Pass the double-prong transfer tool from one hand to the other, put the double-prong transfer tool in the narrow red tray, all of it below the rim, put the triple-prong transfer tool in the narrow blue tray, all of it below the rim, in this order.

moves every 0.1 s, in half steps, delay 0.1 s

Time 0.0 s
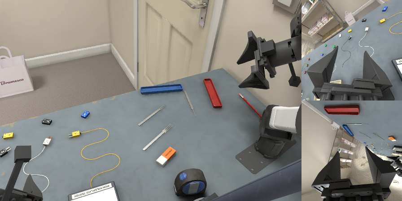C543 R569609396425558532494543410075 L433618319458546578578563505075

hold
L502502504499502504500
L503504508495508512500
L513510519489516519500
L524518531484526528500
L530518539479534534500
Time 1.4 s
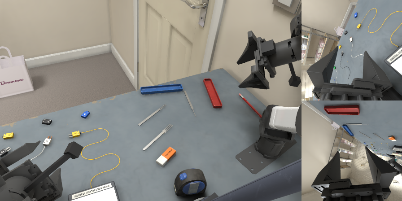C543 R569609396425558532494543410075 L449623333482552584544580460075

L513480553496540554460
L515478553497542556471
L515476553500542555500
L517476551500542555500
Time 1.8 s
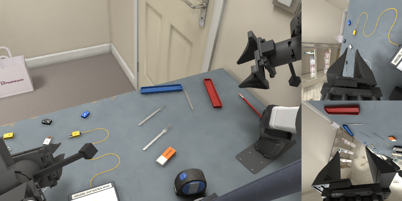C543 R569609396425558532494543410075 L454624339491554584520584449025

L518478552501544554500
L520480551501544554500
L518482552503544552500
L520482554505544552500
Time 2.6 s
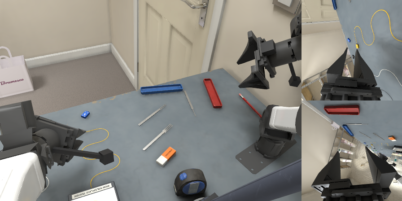C543 R569609396425558532494543410075 L465624350508557582466579449025

L527488555511546549500
L527492555511546549500
L526492556511546549500
L527496555511548546500
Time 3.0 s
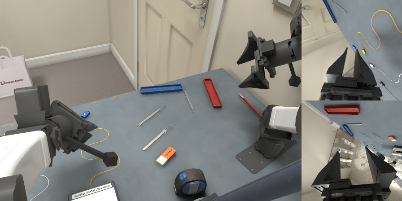C543 R569609396425558532494543410075 L471625356517558580442571460025

L529498549509548545500
L532504543508550543500
L537510534505552541500
L539514531503554539500
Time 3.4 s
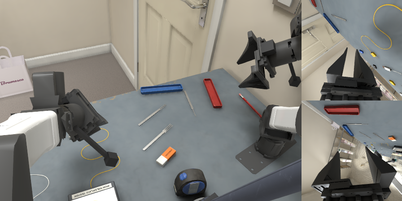C543 R569609396425558532494543410075 L476626362524560576424561477025

L542516528503554537500
L543516526506554536500
L545514528507556535500
L546512529510556535500
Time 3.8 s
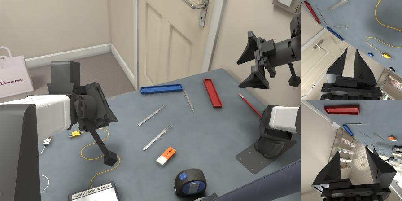C543 R569609396425558532494543410075 L482628366531562571412548497025

L547512535511556533500
L548514536511558533500
L549518534511558533500
L549520534512558532500
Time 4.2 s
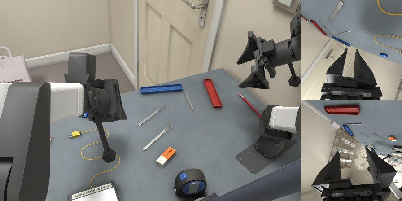C543 R569609396425558532494543410075 L488630371538564567408534520025

L551520533512558532500
L551522533514560530500
L551524536514560530500
L551528536515558529500
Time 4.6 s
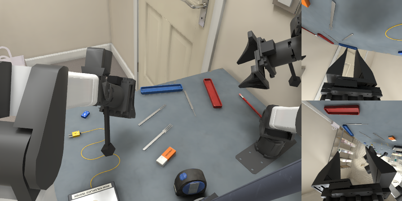C543 R569609396425558532494543410075 L494633377544566561412519543025

L549530534516556527500
L545534531516550524500
L538536527517542520500
L529530522515534513500
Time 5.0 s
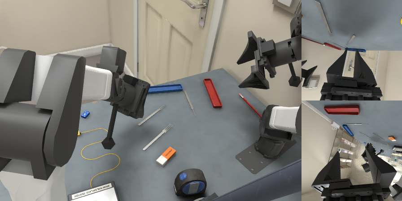C543 R569609396425558532494543410075 L499637381548568556421506561025

hold
hold
hold
L517496517
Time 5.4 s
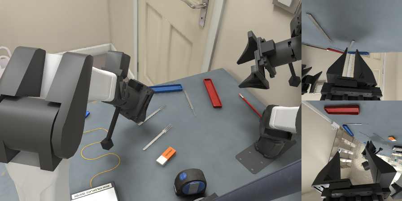C543 R569609396425558532494543410075 L500640381549568554425501567025

L520504517508510499500
L524514518
L524530515506508500500
L523546510503504500500
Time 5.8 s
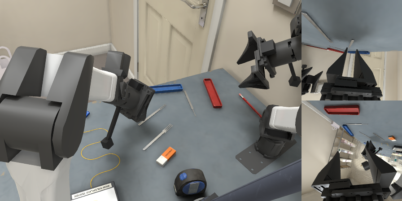C543 R569609396425558532494543410075 L501641382550567555426500567025

L516550506
L509550505502498501500
L504548498
L503544497
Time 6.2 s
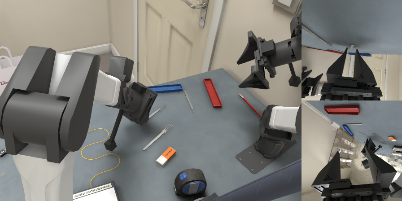C543 R569609396425558532494543410075 L502645384550566555427499568025

L503536497
L503534497496498502476
L502534494
hold
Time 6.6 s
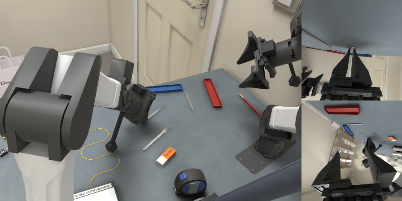C543 R569609396425558532494543410075 L503645384551565556427499568006

hold
hold
hold
R480506493495496496500 L498506496497496503500
R454508487490490494500 L500480500500498503500
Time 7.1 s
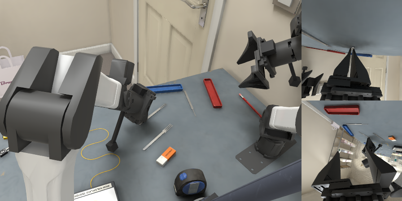C543 R568608396425558532495543410075 L503645384551565556427499568006

R422498483484484491500 L504448501503502503500
R401490486477484490460 L507416501506510500500
R390486493469490490460 L511386493506524500500
R381482498465494489462 L518364492510540498500
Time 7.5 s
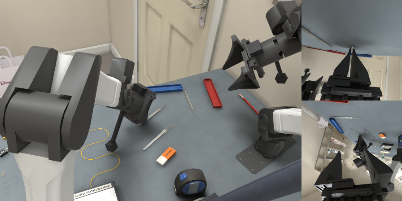C543 R553609388423563508518534408045 L503642384552566554428500569006

R374478503464494490500 L527362484510554495500
R368478497465492491500 L536384467504562495500
R370484489467490495500 L536416452497564497500
R379494481470488495500 L537442442490560499500
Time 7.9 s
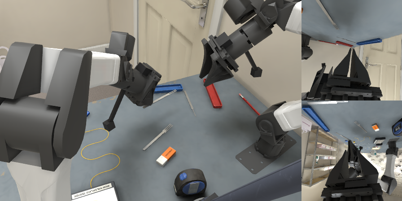C543 R535608384428568486531513406028 L507625384563563545445496583006

R408512484478494495500 L537452442490554499500
R438524492487500494500 L536456449490546499500
R466520500495506496500 L529472459491536498500
hold
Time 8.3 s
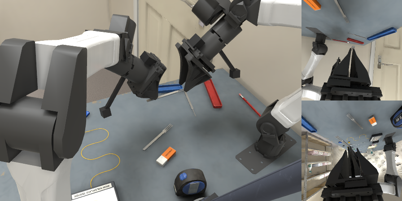C543 R525611381431568475535502407028 L511617379570564531462496592006

hold
hold
R483520504501500498500 L513510488
R476528500503496500500
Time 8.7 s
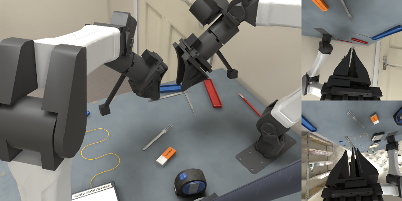C543 R523610381430568477534502406028 L511617377571565526466499594006

R469538500
R469544502503498500500
R476542506
R482534508
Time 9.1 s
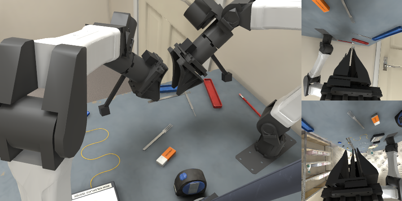C543 R520615380431568475537503407028 L511617376572565526466499594006

hold
R491518508
hold
hold
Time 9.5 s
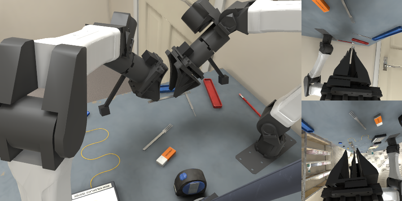C543 R519616381430567476536504407028 L511617376572565526467499594006

R498514496496500499500
R499512489492500501500
R500512484493500502500
R500510484496502502500
hold
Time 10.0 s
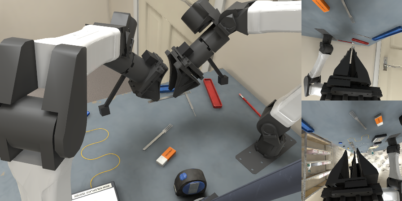C543 R519617381430567475536503407028 L511617376572565526467499594006

hold
R497496495
R498496496503500505500
R498496496
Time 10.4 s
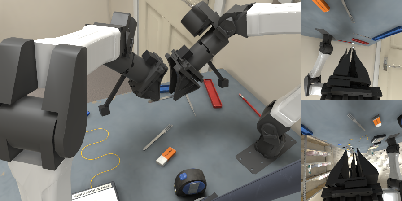C543 R519617380430567475536502407028 L511617376572565526467499594006

R498496496
R498488496502498504500
R498480493500496506500
R499478492499496504500
R501476490499498502500
hold
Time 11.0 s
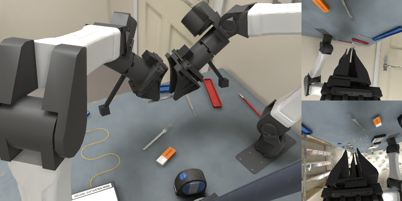C543 R519617379430567475536502407028 L511617376572565526467499594006

hold
R498478490
hold
R499480492499498504472
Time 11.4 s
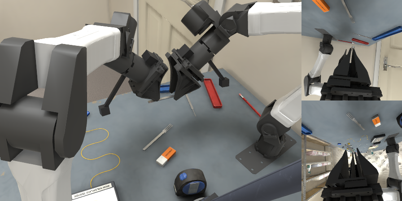C543 R519617379431567474536502407028 L511617376572565526467499594006

hold
hold
hold
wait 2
L513504498498506499518
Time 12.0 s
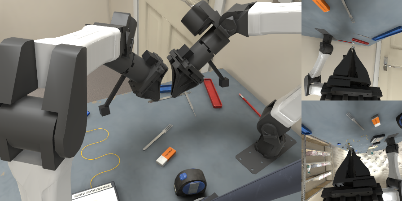C543 R519617379431567474537502407006 L511617376572565526467499594006

hold
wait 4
L505492497500506497500
L494470495504504498500
R510488495499500502500 L478460489504500498500
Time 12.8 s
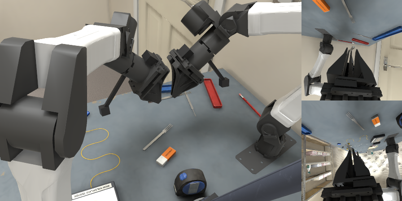C543 R519617379431567474537502407006 L511617376572565526467499594024

R530502499497502500500 L460458482500492500500
R542508510498510499500 L460468476503484500500
R546512526500524500500 L474486475507476501500
R549518534500536500500 L493518468507466501500
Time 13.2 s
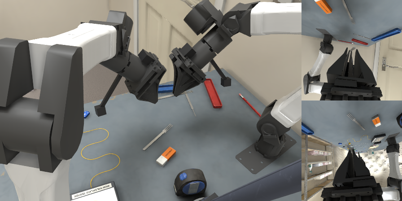C543 R523617381429567478532502405006 L507615374570565528463500593024

R547520538500546500500 L508552472506456502500
R545518546500556500500 L516568485506446502500
R541514554502562501500 L521566491509442502500
R538514557502566501500 L518558500510438501500
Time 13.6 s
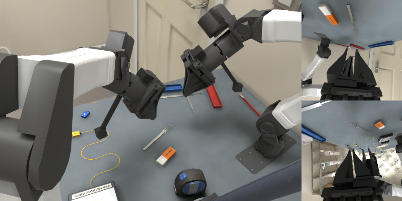C543 R530620385427568491512500401006 L509628365563569536448503585024

R537512555502566504500 L516552509513440500500
R535514554502568504500 L513548516513444500500
R538512554502568504500 L508546518511454499500
R537512555500568503500 L503534521510466498500
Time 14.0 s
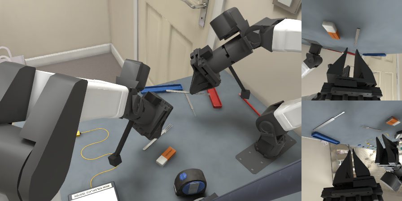C543 R536622391427567512484500401006 L511638362552571548431501573024

R537510555500570503500 L500522521
R537512555502570504500 L498516517506484500500
R538512554502570504500 L499516510
R540512555502570504500
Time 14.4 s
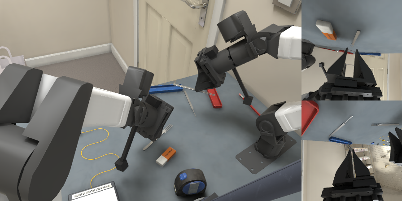C543 R540624396433568531457499410006 L511638365549567555426499567024

R541510556502572504500
R541510556503572505500
R543512555503572505500
R544514553502572504500
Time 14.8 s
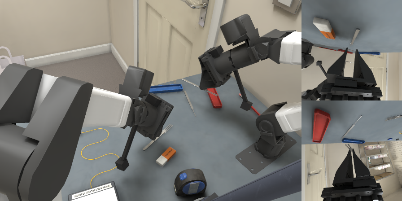C543 R546626402445568548433498425006 L511638365548567556425499566024

R544518553502572504500
R547520553502572504500
R548524552500572503500
R551528551500572503500
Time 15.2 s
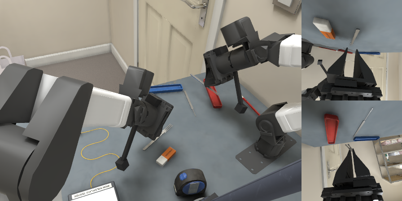C543 R551628408460568562415497448006 L511638365548567556425499566024

R552530553500572503500
R548534552503570503500
R539542544505566504500
R527544533505554504500
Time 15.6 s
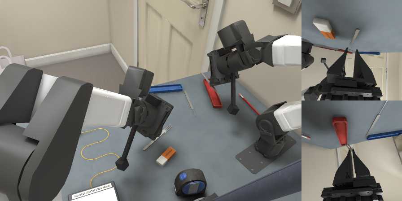C543 R557633413479569569404497474006 L511638365548567556425499566024

R517538523506542505500
R511526518
R504514514
R500506513
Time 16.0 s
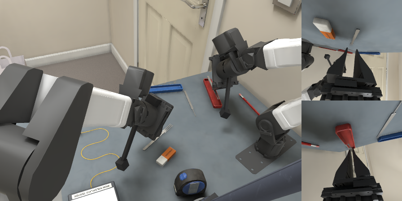C543 R559638415489569572401496489006 L511638365548567556425499566024

hold
hold
R507514504503504497500 L505534497
R511522502502502494500 L508546497496498499500
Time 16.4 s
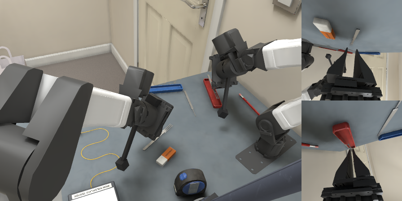C543 R559637416490568573401495490006 L511638365548567556425499566024

R511532499501504496500 L507558498
R507536498 L503564497496496502500
R504536501 L500556497
R502530504506504500500 L500544500
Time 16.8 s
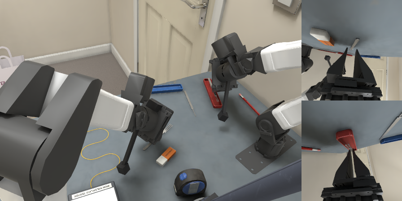C543 R560642415491569572400497491006 L512645365548569555425500566024

R499524507
R499518507
R498512509506504502500
hold
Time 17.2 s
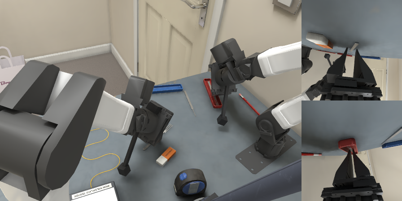C543 R560644415492568573400497491006 L512645366549567556425499566024

hold
L497528492496496502476
hold
hold
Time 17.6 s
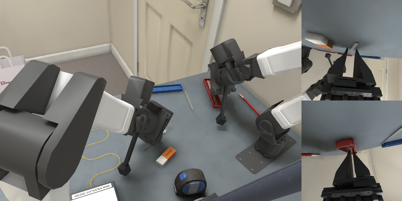C543 R560644416491567573400497491006 L513645366550567556425500566006

L492528493
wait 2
R503508500501504498510
R503508500501504498507
hold
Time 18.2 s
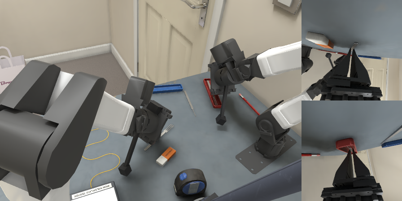C543 R560644416491567574400497491014 L513645366550566556425500566006

R504510498
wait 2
L494514495496496505500
L496488502500496503500
R503498500 L498460506502500501500
R500480503502502501500 L499432510502506501500
R499460504502500501500 L501412530503516503500
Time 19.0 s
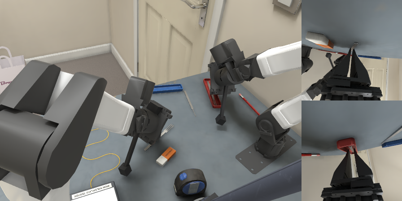C543 R560644416492567574400497491013 L513645366549567556425500566006

R499438502502496501500 L503400564507528504500
R491412495503486500500 L507406596510542506500
R477396483503472500500 L505430617512552508500
R473396464500458497532 L505478620508558512500
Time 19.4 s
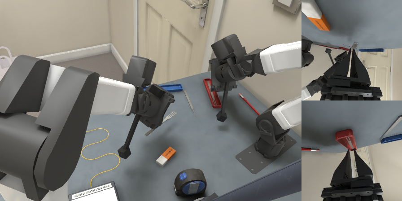C543 R559636417490565575401496490013 L514629378554563556431494572006

R469404447497448492500 L504518612503562515500
R471416438493446489500 L505538605500566516500
R475430439492450488500 L507538609504566514500
R483448449493462489500 L507540612508566509500
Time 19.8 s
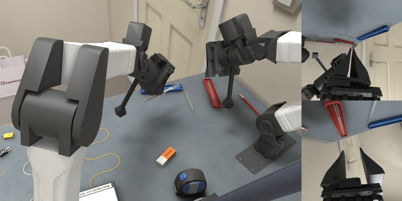C543 R554620413475562574404496471045 L515627400562563547451485586006

R491472461492472491500 L505552607509564508500
R499488470494482492500 L502566586506556505500
L500580552505546504500
L498570511499534504500
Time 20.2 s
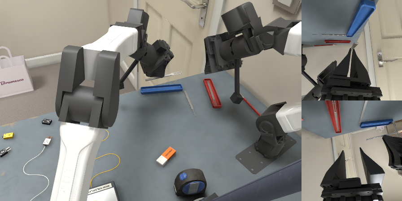C543 R552616409469565570408499461045 L516628422570560539474471592006

L499532486499524502500
L503496487
L504476495505512497500
L503474500
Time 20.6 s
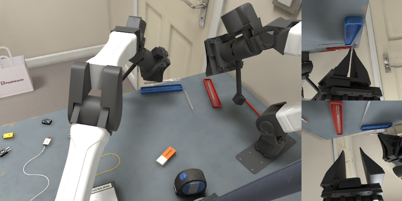C543 R553617408470566569408500461045 L516635422571563531483472595006

hold
hold
L497486500505504497500
L496486502
